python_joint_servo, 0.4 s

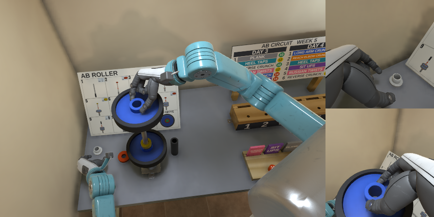R joints 92 7 -48 92 55 -88 80, 538 84 1202, -2 60 -80, 100 5 1, 24, tips 14 18 124, 14 70 125, 7 44 63. L joints 34 29 -24 93 9 -57 91, 652 260 873, 52 -47 -72, -68 -73 -1, 31, tips 15 -15 124, 15 -79 125, 7 -43 74. Torso joints 282. Base. Camera 140 232 1683, 54 -32 -78, -56 -83 -5
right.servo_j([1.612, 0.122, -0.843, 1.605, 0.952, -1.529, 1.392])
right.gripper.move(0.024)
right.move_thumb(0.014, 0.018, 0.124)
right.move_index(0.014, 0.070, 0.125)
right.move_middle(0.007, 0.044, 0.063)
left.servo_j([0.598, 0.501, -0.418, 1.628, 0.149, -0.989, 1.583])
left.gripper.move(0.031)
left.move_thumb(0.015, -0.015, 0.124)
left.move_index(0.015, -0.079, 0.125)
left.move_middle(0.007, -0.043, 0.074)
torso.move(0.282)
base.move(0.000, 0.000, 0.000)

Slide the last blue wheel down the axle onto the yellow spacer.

right.servo_j([1.458, 0.186, -0.925, 1.721, 0.862, -1.433, 1.428])
right.gripper.move(0.009)
right.move_thumb(0.016, 0.038, 0.120)
right.move_index(0.017, 0.051, 0.120)
right.move_middle(0.007, 0.045, 0.063)
left.servo_j([0.632, 0.342, -0.384, 1.519, -0.144, -1.066, 1.796])
